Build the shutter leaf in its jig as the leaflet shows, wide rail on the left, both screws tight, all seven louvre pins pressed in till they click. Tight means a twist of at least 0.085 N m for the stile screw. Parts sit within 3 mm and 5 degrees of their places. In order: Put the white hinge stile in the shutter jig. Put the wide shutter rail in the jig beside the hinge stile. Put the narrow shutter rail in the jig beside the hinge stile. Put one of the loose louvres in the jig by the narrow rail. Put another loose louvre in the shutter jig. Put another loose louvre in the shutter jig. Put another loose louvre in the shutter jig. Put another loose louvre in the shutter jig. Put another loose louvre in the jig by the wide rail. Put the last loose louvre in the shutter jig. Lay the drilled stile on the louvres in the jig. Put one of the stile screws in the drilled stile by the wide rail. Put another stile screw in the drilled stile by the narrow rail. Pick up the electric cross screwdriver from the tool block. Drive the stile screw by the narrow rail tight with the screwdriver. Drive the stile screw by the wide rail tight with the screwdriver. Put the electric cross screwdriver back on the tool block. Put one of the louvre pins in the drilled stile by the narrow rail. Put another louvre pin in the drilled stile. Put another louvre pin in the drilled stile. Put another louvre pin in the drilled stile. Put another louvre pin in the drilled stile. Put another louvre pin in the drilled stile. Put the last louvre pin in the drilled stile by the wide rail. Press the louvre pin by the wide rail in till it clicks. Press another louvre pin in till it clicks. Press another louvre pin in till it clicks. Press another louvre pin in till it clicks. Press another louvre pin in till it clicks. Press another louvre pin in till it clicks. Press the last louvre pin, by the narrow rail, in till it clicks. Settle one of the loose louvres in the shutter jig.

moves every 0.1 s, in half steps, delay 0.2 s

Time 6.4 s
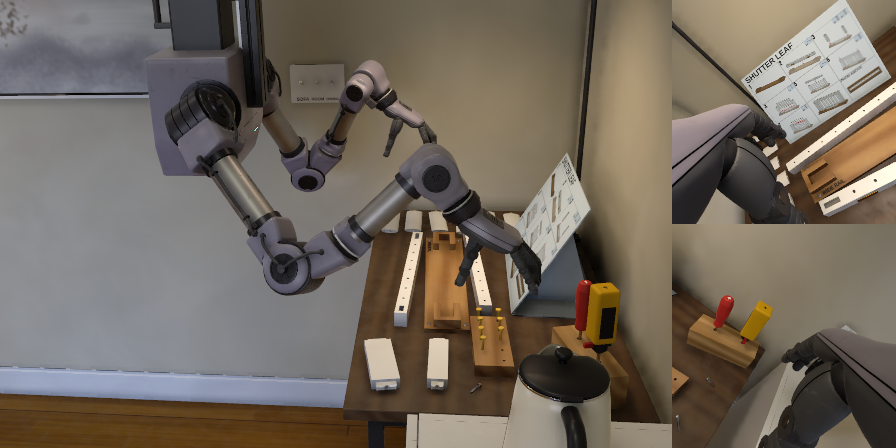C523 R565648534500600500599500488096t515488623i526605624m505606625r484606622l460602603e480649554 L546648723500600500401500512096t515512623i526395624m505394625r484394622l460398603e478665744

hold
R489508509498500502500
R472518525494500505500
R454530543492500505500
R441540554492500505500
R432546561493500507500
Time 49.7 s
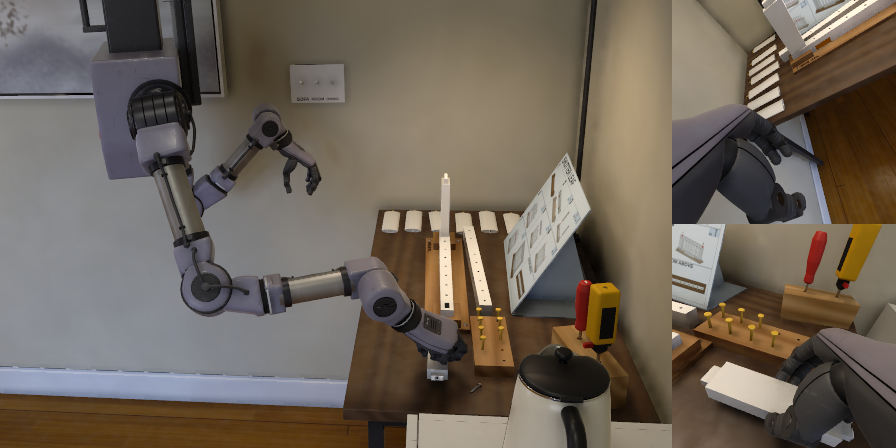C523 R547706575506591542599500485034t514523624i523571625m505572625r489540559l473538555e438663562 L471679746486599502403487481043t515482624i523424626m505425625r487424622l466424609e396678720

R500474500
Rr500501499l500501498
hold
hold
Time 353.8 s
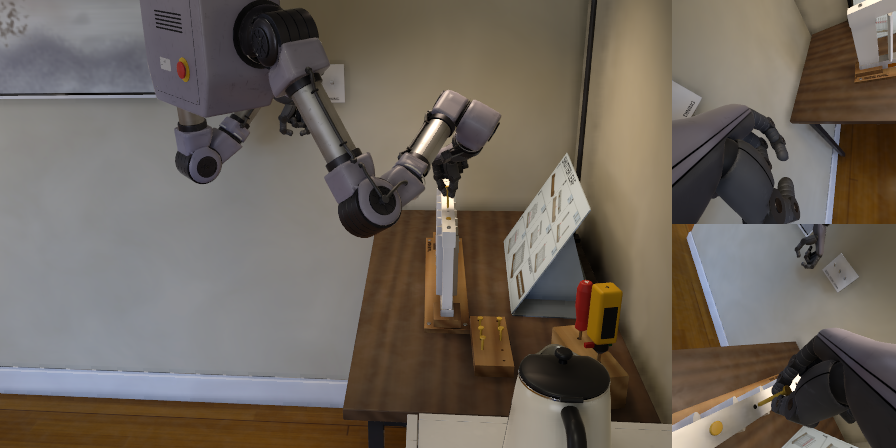C523 R561648646512598517451491587000t514541624i521555625m505545565r488542558l472540552e514626566 L470641750487599497420488442009t515471608i522437609m505457574r489460566l473463560e413641694

R500510500
R500508500
R500508500
R500510498
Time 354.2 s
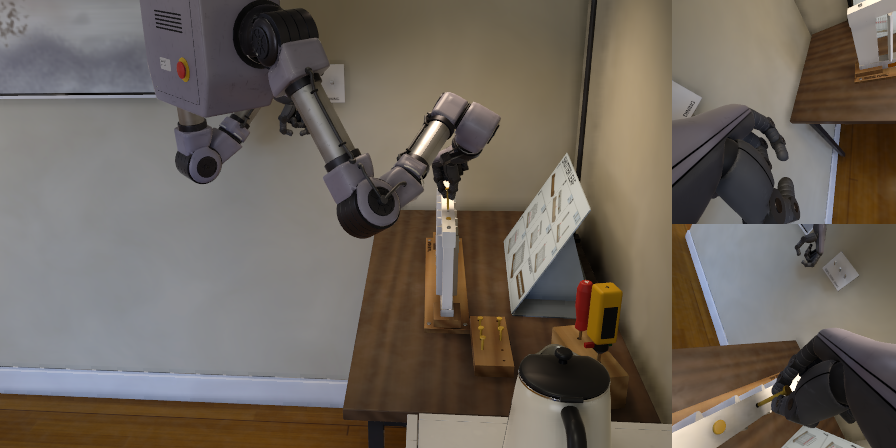C523 R561649646513598517452491587000t514541624i521555625m505545565r488542558l472540552e513626566 L470641750487599497420488442009t515471608i522437609m505457574r489460566l473463560e413641694

R500510500
R502510498
R502510498
R502510498t503506498
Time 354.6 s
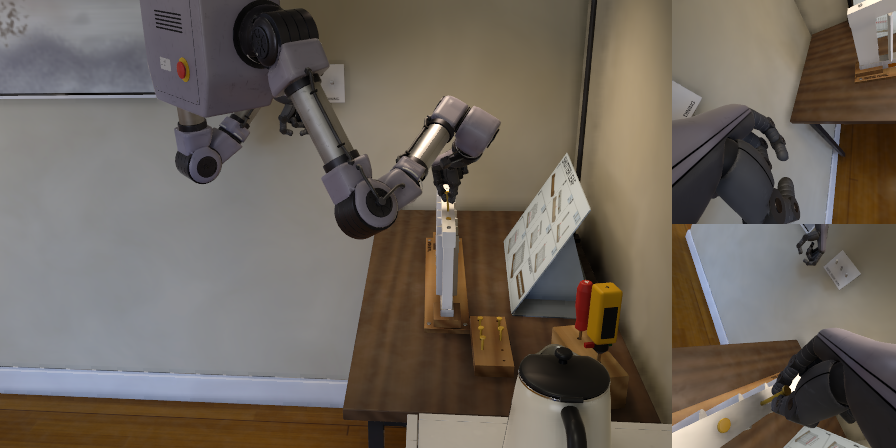C523 R561651646512598517452491587000t514541624i521555625m505545565r488542558l472540552e512627566 L470641750487599497420488442009t515471608i522437609m505457574r489460566l473463560e413641694

R500508500
R500508500
hold
hold
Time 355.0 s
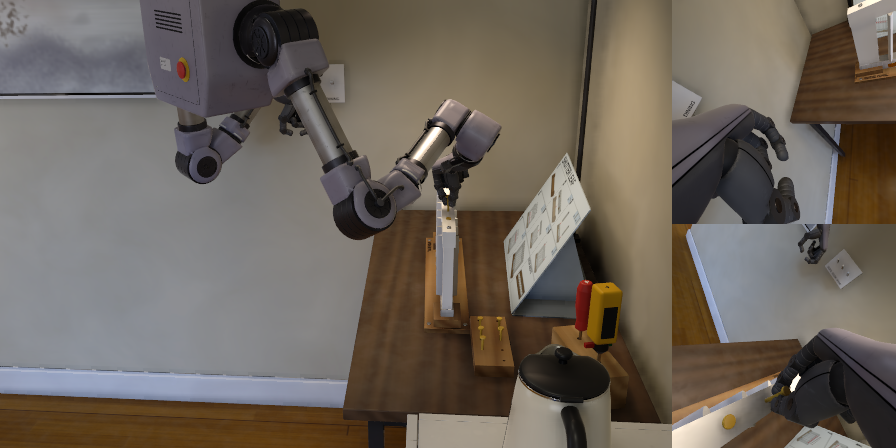C523 R562653646512598517452491587000t515540624i521555625m505545565r488542558l472540552e511627566 L470641750487599497420488442009t515471608i522437609m505457574r489460566l473463560e413641694

hold
Rt501503499i500496499
Rt500499500i500499500
Ri500501500
hold
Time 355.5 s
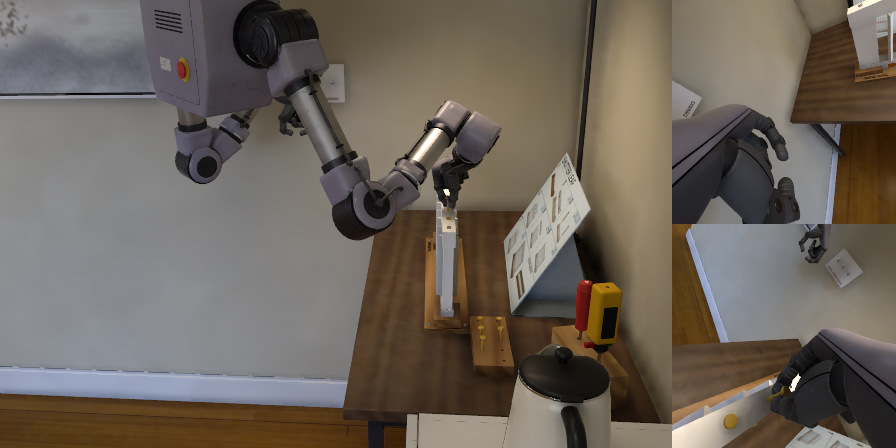C523 R562654646512598517452491587000t515540624i521555625m505545565r488542558l472540552e511627567 L470641750487599497420488442009t515471608i522437609m505457574r489460566l473463560e413641694

Rt500499500i500501500
Ri500501500
Rt500495500i500505500
Rt500490500i501509500m500499504r500499504l500499503
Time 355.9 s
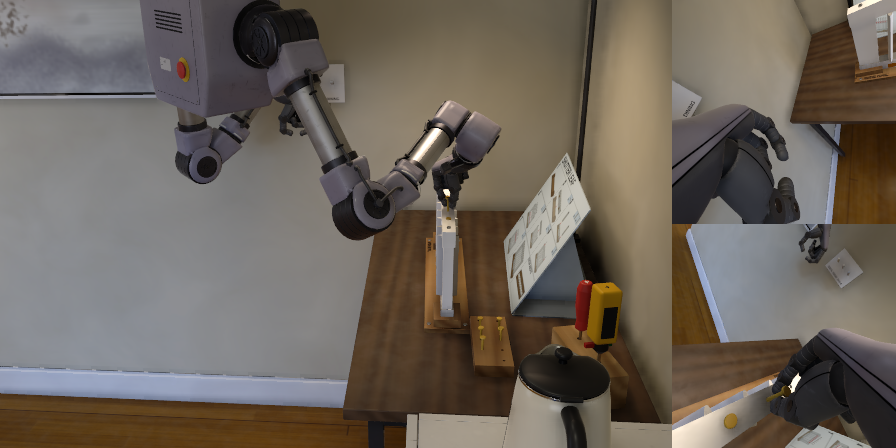C523 R562654646513598517452491587000t515539624i521556625m505545565r488542558l472540552e511627567 L470641750487599497420488442009t515471608i522437609m505457574r489460566l473463560e413641694

Rm500500506r500499505l500498505
Ri500504500m500500506r500499506l500498505
Rt500497500m500500505r500499505l500499504
Rm500499504
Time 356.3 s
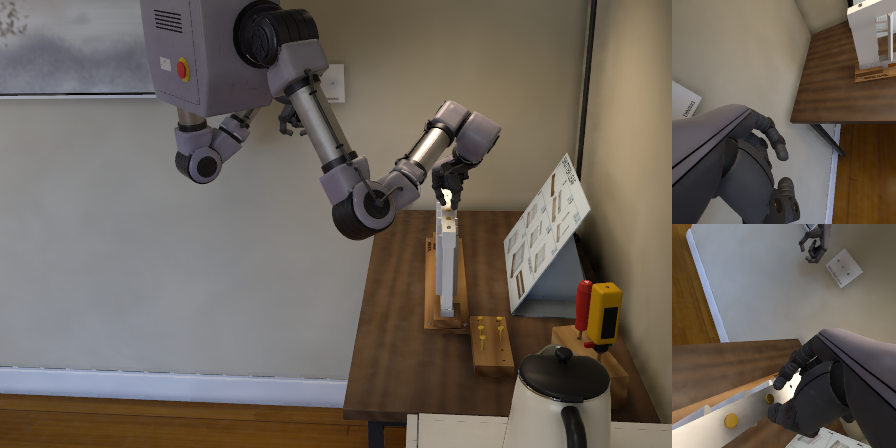C523 R562654646513598517452491587008t515531624i522564625m505544568r489541561l473538555e511627567 L470641750487599497420488442009t515471608i522437609m505457574r489460566l473463560e413641694

R500488500
R502468500l500500501
R515462488498498500500
R537472468498496502500
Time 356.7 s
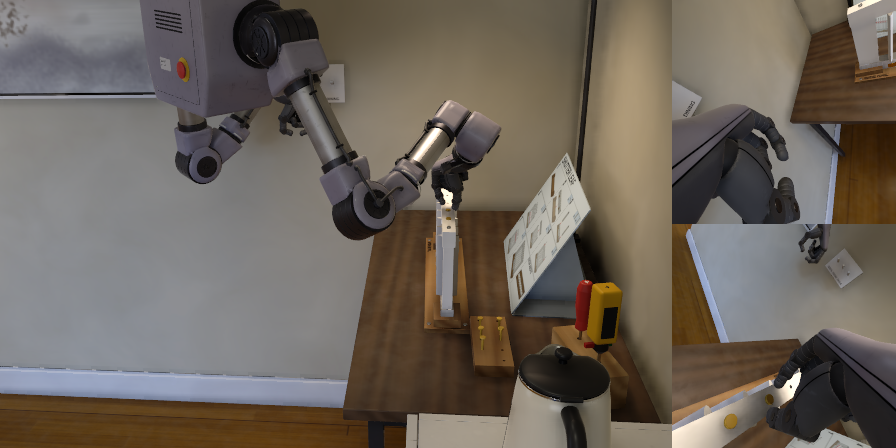C523 R561653646512598517452491587011t515528624i522565625m505543574r489540566l473538559e511627566 L470641750487599497420488442009t515471608i522437609m505457574r489460566l473463560e413641694

R555502446498496504500
R563538429496500504500
R557570424497504506500
R542590419499504508500
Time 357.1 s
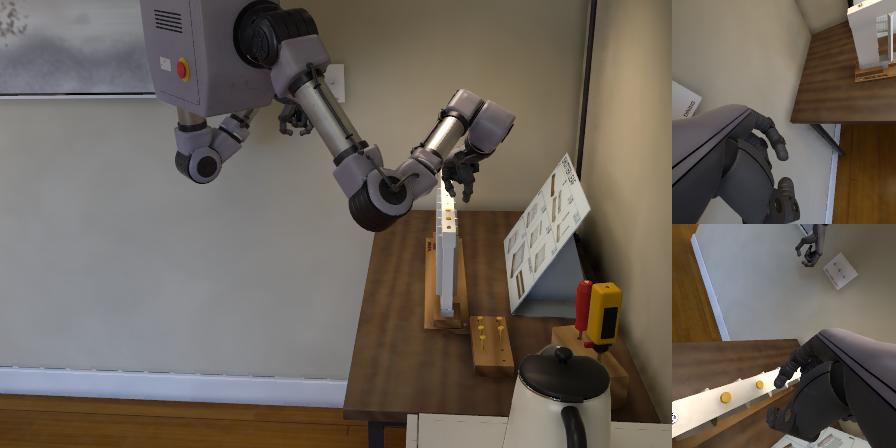C523 R568648639511598516450492586011t515528624i522565625m505543574r489540566l473537560e520619559 L470641750487599497420488442009t515471608i522437609m505457574r489460566l473463560e413641694

R526600419503504506500
R510604423
R501606426502502500500
R495600432502500496500
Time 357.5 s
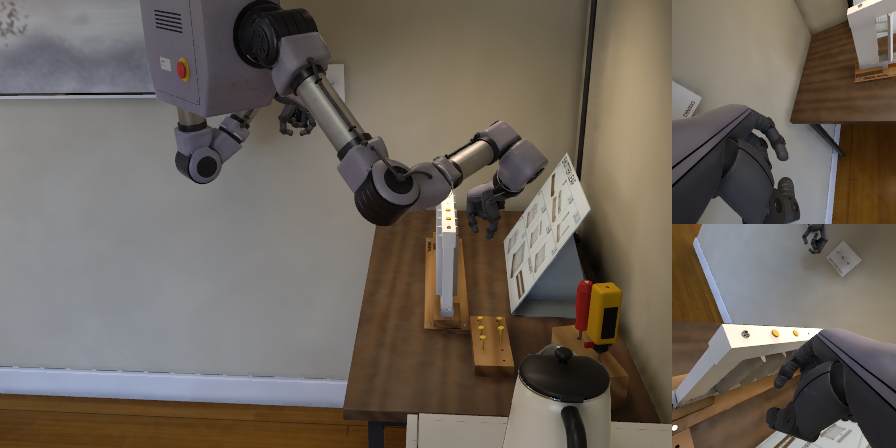C523 R578666623506599515453489588011t515528624i522565625m505543574r489540566l473537560e520615554 L470641750487599497420488442009t515471608i522437609m505457574r489460566l473463560e413641694

R490590441499500494500
R485576449499498492500
R486554463499498492500
R489538475
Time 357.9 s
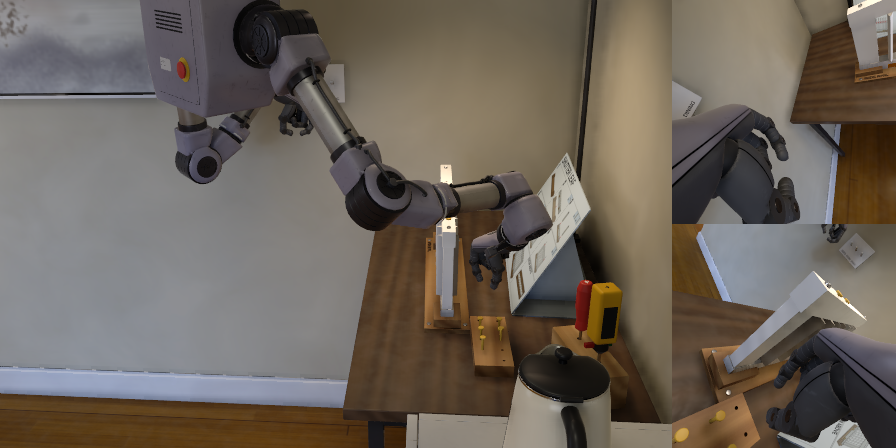C523 R577687608508598517453489588011t515528624i522565625m505543574r489540566l473537560e516617553 L470641750487599497420488442009t515471608i522437609m505457574r489460566l473463560e413641694

R493524487500500496500
R495514492
hold
hold
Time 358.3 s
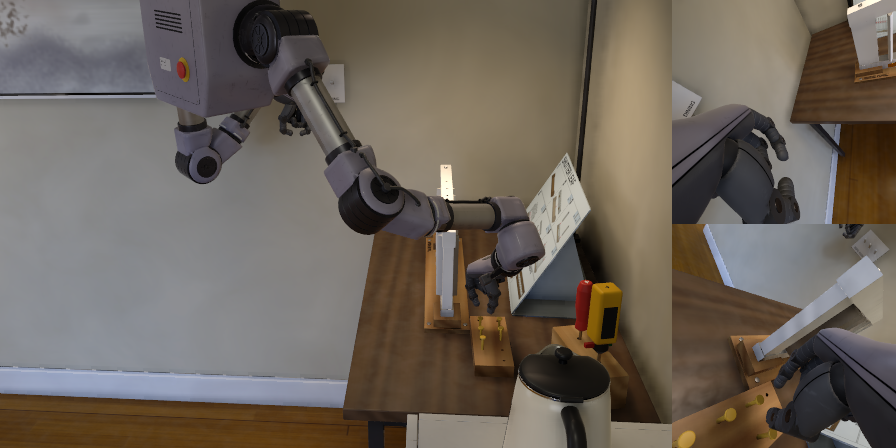C523 R575696602512598517452491587011t515528624i522565625m505543574r489540566l473537560e514618553 L470641750487599497420488442009t515471608i522437609m505457574r489460566l473463560e413641694

R500500500
hold
hold
R498516504500498500500
R497532506
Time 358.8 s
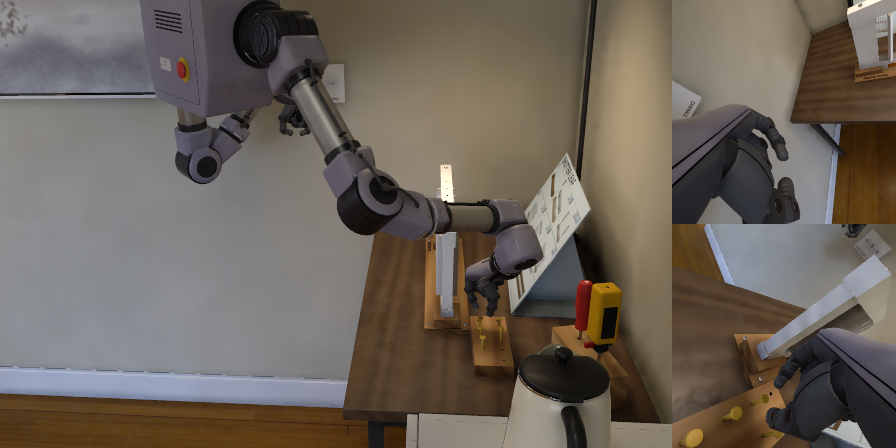C523 R574697602512598517452491587011t515528624i522565625m505543574r489540566l473537560e513618552 L470641750487599497420488442009t515471608i522437609m505457574r489460566l473463560e413641694

R497538508
R496536504
R498530502
R498520500
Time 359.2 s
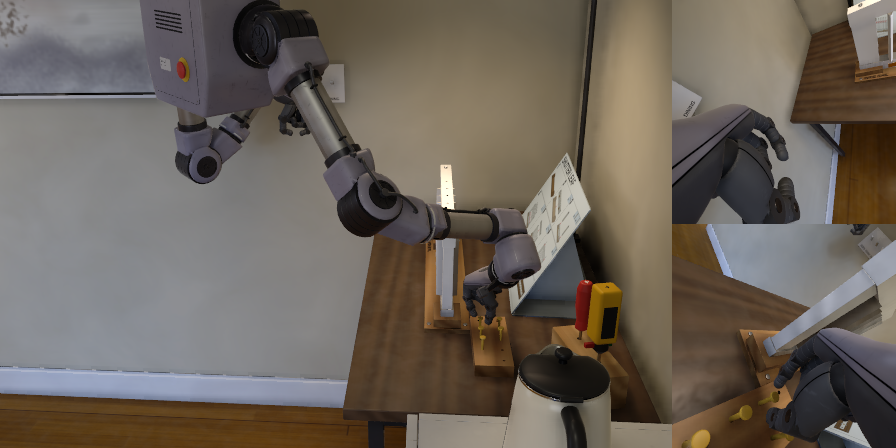C523 R574703603512598517452491587011t515528624i522565625m505543574r489540566l473537560e513621557 L470641750487599497420488442009t515471608i522437609m505457574r489460566l473463560e413641694

R498510500
hold
hold
hold
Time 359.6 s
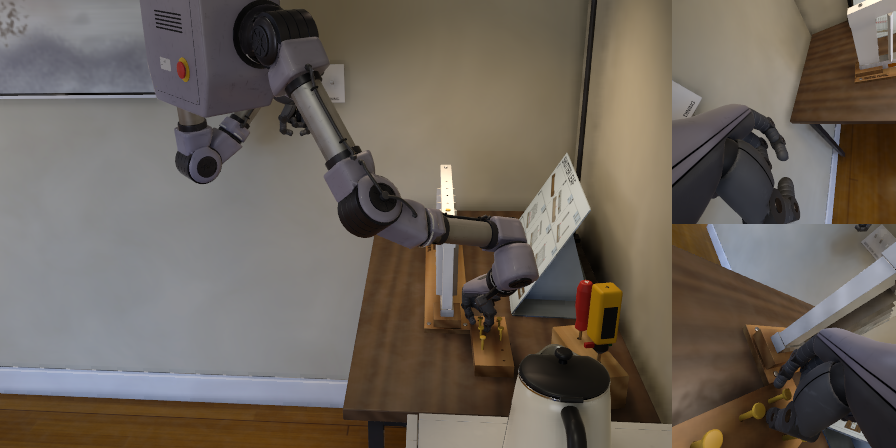C523 R573707603512598517451491587011t515528624i522565625m505543574r489540566l473537560e514623560 L470641750487599497420488442009t515471608i522437609m505457574r489460566l473463560e413641694

Rt500504500i500497500
Rt500505500i500496500
Rt500505500i500496500
Rt500505500i500495500
Rt500504500i500495500
Rt500504500i500495500
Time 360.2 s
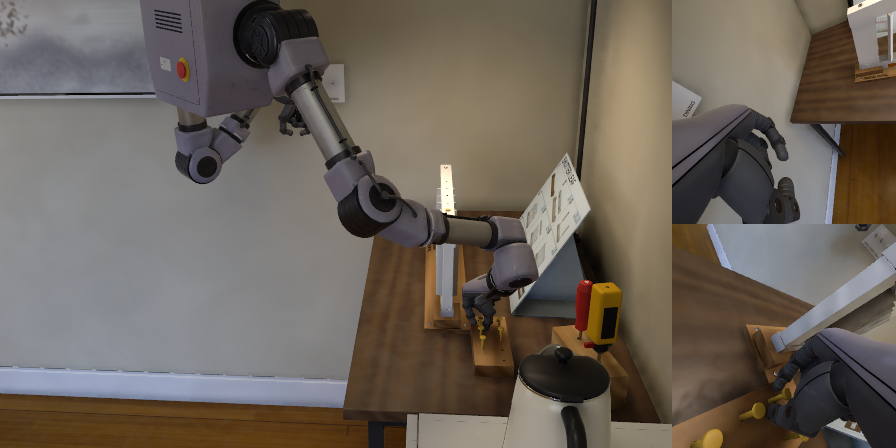C523 R573707603512598517451491587005t515533624i522561625m505543574r489540566l473537560e514623560 L470641750487599497420488442009t515471608i522437609m505457574r489460566l473463560e413641694

Rt500504500i500495500
Rt500505500i500495500
Rt500505500i500495500
Rt500502499i500497499
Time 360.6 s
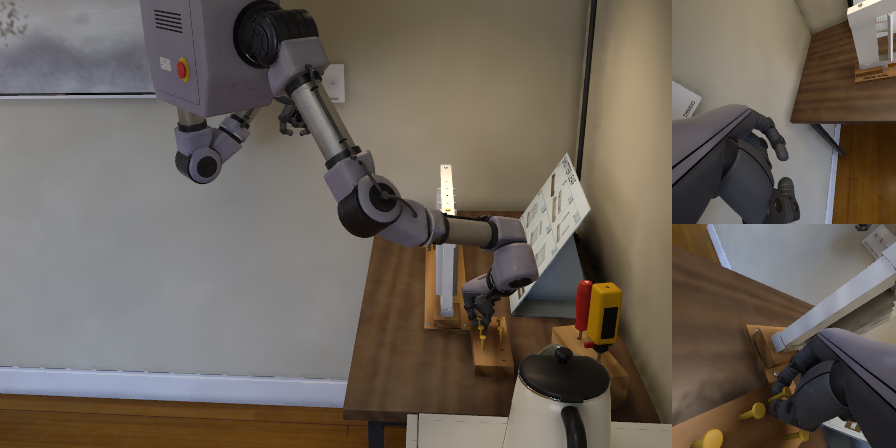C523 R573707603512598517451491587000t515537625i521555626m505543574r489540566l473537560e514623560 L470641750487599497420488442009t515471608i522437609m505457574r489460566l473463560e413641694

Rt501506498i500493497m500500498r500500498l500500498
Rt501507497m500500497r500500497
R500498500t501509497i499493497m500500497l500500497
R500490500t502508498m500500497r500500497
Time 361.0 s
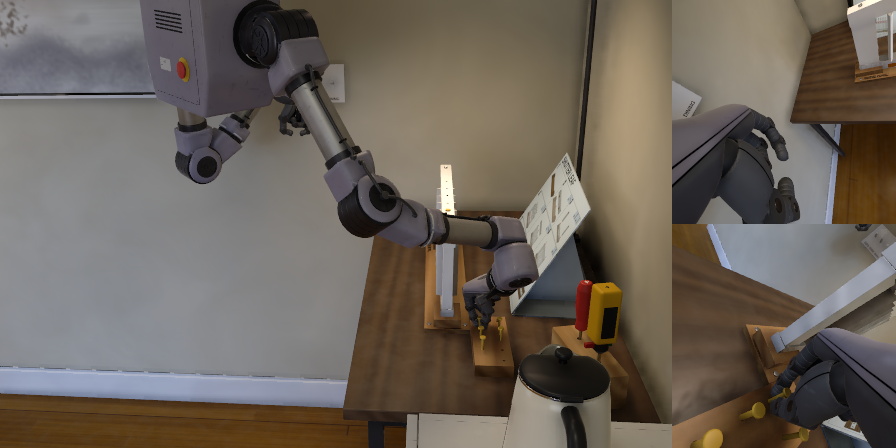C523 R573707603512598517451491587000t514538625i521553625m505543573r489540565l473538559e514623560 L470641750487599497420488442009t515471608i522437609m505457574r489460566l473463560e413641694

R500482500m500500497r500500497l500500498
R500474500t502505499i499495499m500500497l500500498
R500470500m500500497r500501498l500501498
R502468500m500500499
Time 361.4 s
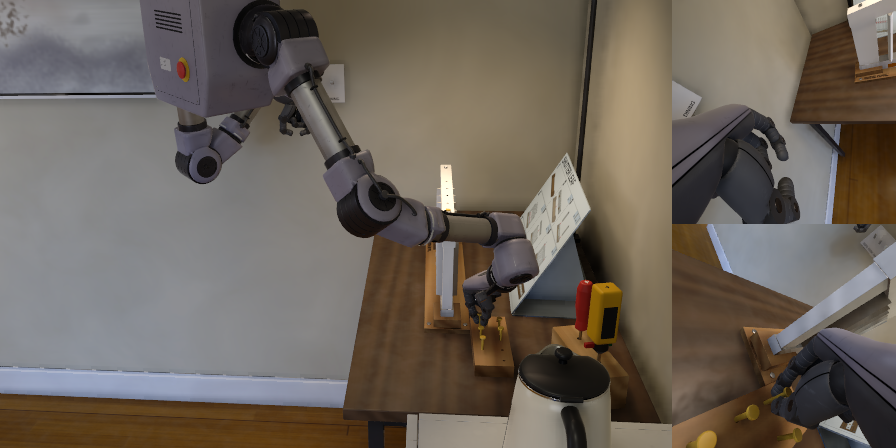C523 R574704603512598517451491587000t514539624i521553625m505544569r489540561l473538556e513622559 L470641750487599497420488442009t515471608i522437609m505457574r489460566l473463560e413641694

R500476500r500501500
hold
hold
R500500500
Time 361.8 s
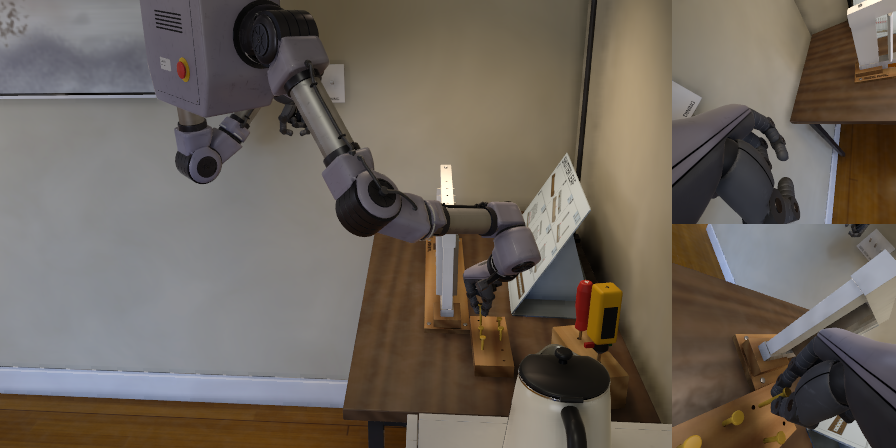C523 R574699603512598517451491587000t514539625i521553626m505544567r488541560l473538554e513620554 L470641750487599497420488442009t515471608i522437609m505457574r489460566l473463560e413641694

hold
R505488508500500502500
R514468521501502506500
R520444536501504510500
R521430546499502510500
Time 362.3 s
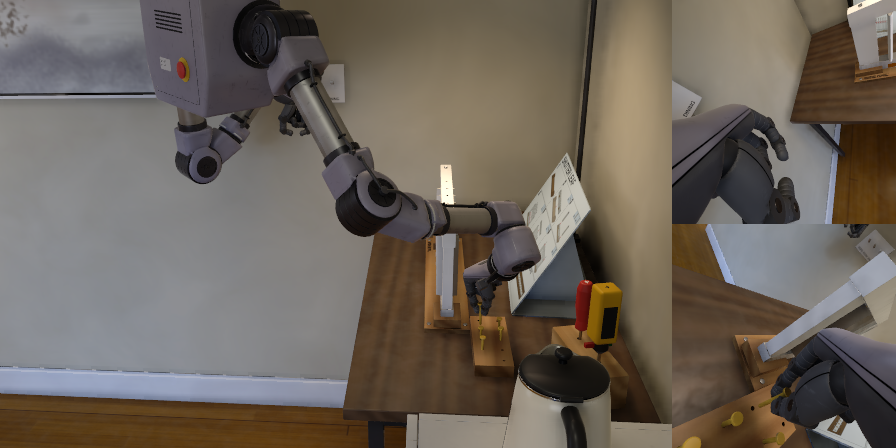C523 R574698603512598517452491587000t514539625i521553626m505544567r488541560l473538554e513619554 L470641750487599497420488442009t515471608i522437609m505457574r489460566l473463560e413641694

R516422559
R511414571500496500500
R504408576500494496500
R496410577499494492500
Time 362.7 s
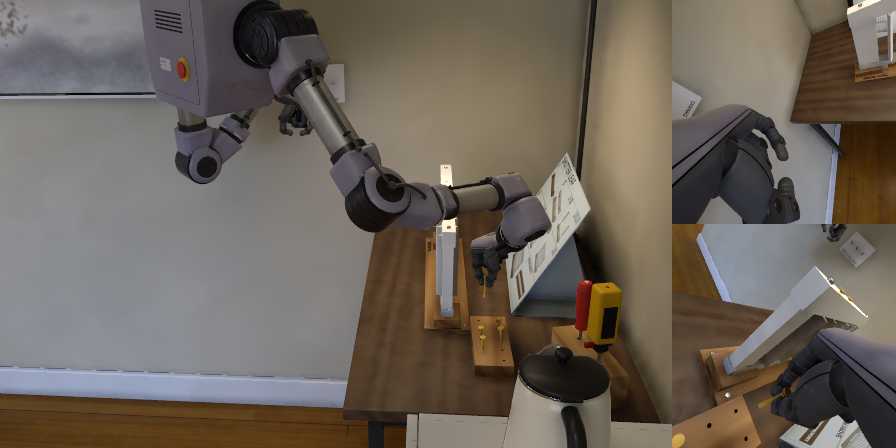C523 R577684613506598516453488588000t514539625i521553626m505544568r488541560l473538554e517618555 L470641750487599497420488442009t515471608i522437609m505457574r489460566l473463560e413641694

R490410579499494490500t503505499
R484412582499494488500
R476412583499496490500
R470420581501500494500
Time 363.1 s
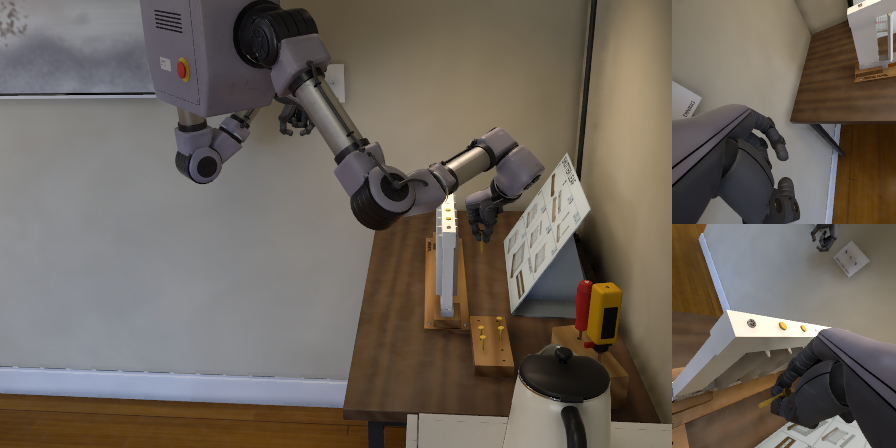C523 R577665629511598516449492586000t514539625i521553626m505544568r488541560l473538554e519619559 L470641750487599497420488442009t515471608i522437609m505457574r489460566l473463559e413641694

R462428582504504498500
R458442581504506504500
R458468566503506506500
R461494552501504506500
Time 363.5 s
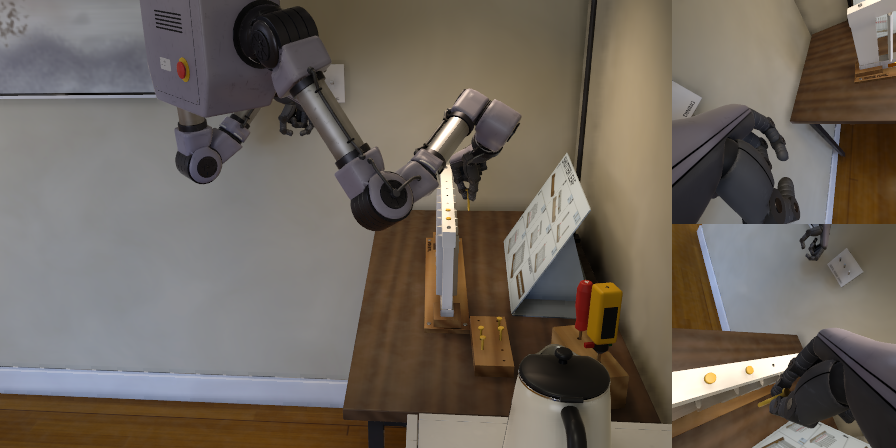C523 R571647647516597516448494585000t515538625i521553626m505544568r488541560l473538554e519625572 L470641750487599497420488442009t515471608i522437609m505457574r489460566l473463560e413641694

R471514535501502506500
R486522518
R496522504
R500514500
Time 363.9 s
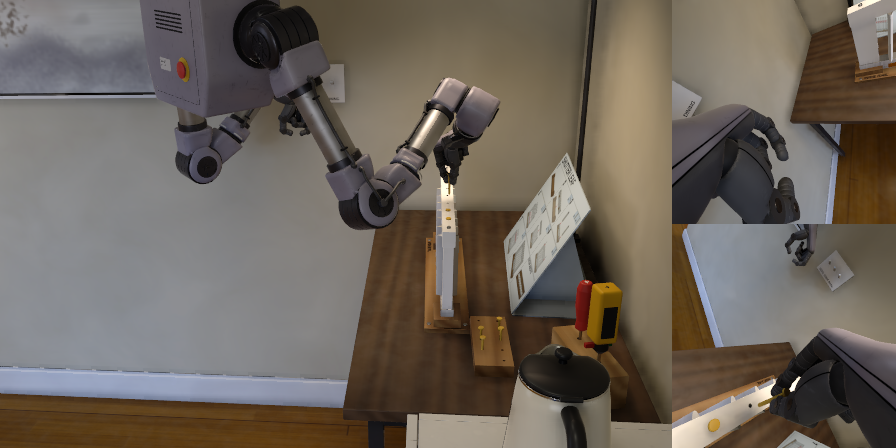C523 R563644659513598517452491587000t515538625i521553626m505544568r488541560l473538554e513632587 L470641750487599497420488442009t515471608i522437609m505457574r489460566l473463560e413641694

R500508500
hold
hold
hold
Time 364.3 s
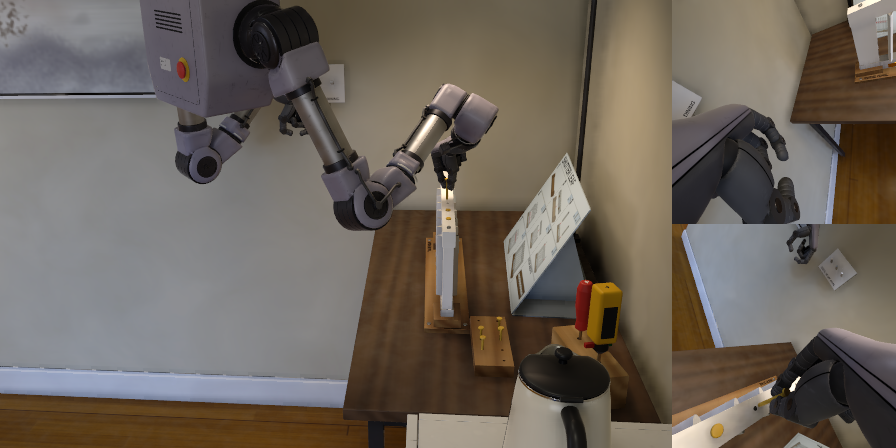C523 R562647659512598517452491587000t515538625i521553626m505544568r488541560l473538554e511633588 L470641750487599497420488442009t515471608i522437609m505457574r489460566l473463560e413641694

R502502500
R502506500
R502508500
R502508500
R500508500
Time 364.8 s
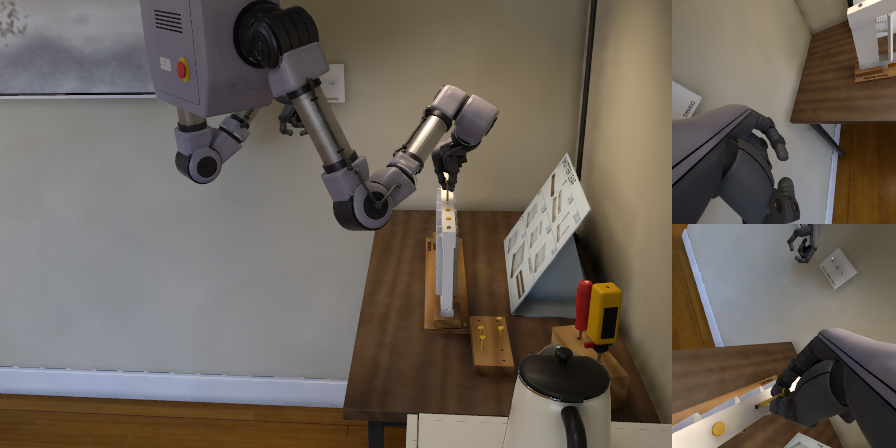C523 R563648659512598517452491587000t515538625i521553626m505544568r488541560l473538554e511633588 L470641750487599497420488442009t515471608i522437609m505457574r489460566l473463560e413641694

R500510500
R500510500
R500510498
R500510498
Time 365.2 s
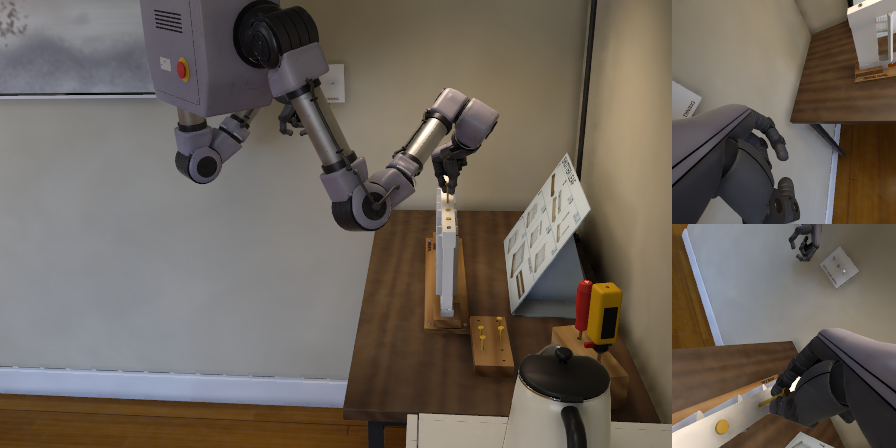C523 R563650659512598517452491587000t515538625i521553626m505544568r488541560l473538554e511634588 L470641750487599497420488442009t515471608i522437609m505457574r489460566l473463560e413641694

R500512500
R500510500t501506498
R500508500
hold
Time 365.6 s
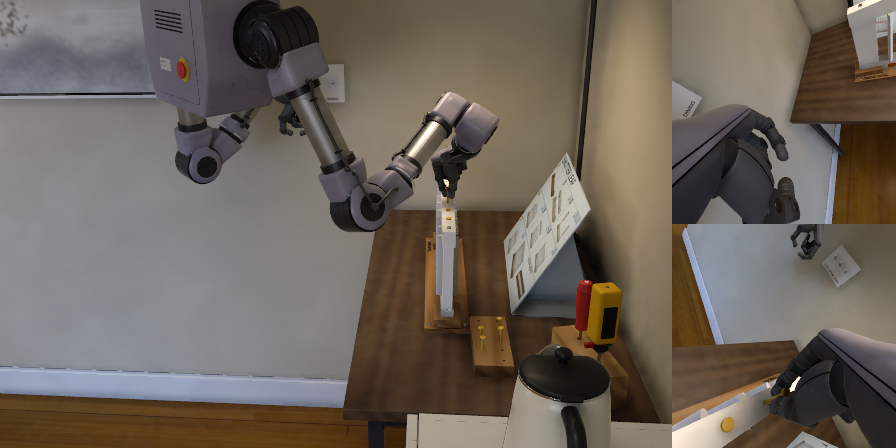C523 R563653659512598517452491587000t515538625i521553626m505544568r488541560l473538554e510634588 L470641750487599497420488442009t515471608i522437609m505457574r489460566l473463560e413641694

hold
hold
R500500500t501503499i500497499
Rt500500501i500499500
Rt500499500i500501500
